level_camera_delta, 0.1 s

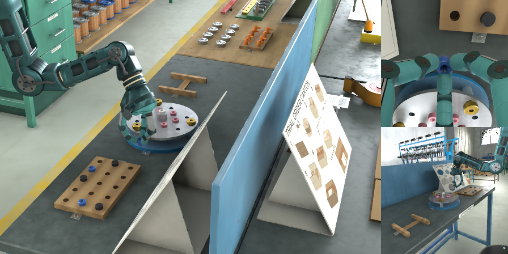R -129 847 1391, 0 100 0, -71 0 71, 15, tips 0 -16 152, 14 8 151, -13 8 151. Base. Camera 940, 1 50 86, 100 -1 0

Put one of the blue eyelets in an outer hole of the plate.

R532494547500500500485t500508496i491495495m509494495 B500500500
